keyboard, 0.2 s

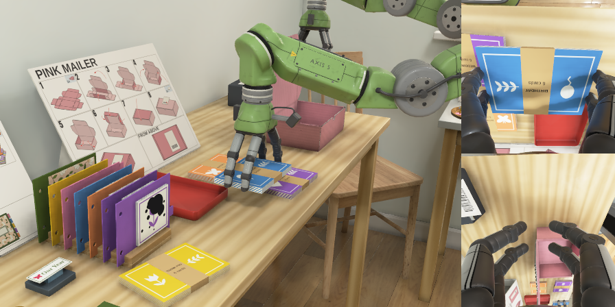R 262 315 1761, -5 99 -15, 89 -3 -46, 30, tips 19 -23 146, 18 23 147, -18 23 147, -18 -23 147. L 58 425 1067, 0 100 0, -47 0 -88, 126, tips 18 79 143, 18 -79 143, -18 -80 143, -18 79 143. Base. Camera 1278, 1 34 94, 100 -2 0

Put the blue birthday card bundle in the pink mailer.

R> w1 L> d10 r13 w51
